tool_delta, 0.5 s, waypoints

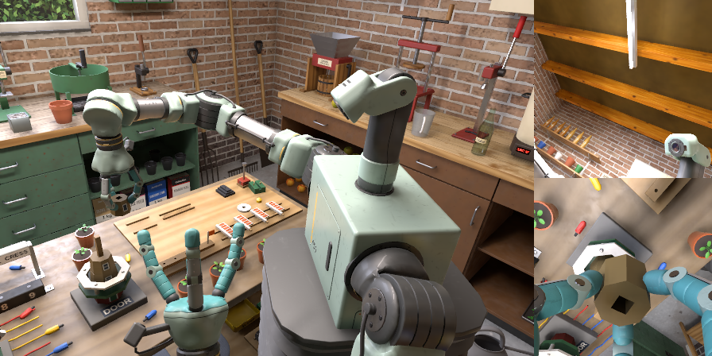R -349 531 825, 1 100 -1, 79 -1 -61, 36, tips 0 -26 146, 23 13 146, -23 13 146. L -89 338 439, -11 -83 55, 16 -56 -81, 142, tips 0 82 147, 71 -41 147, -71 -41 147. Base. Camera 813, 2 48 88, 100 -5 0

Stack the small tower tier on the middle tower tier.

R421511517501500519485t500522490i475484486m524484486 L500501499500500500500 B500500500
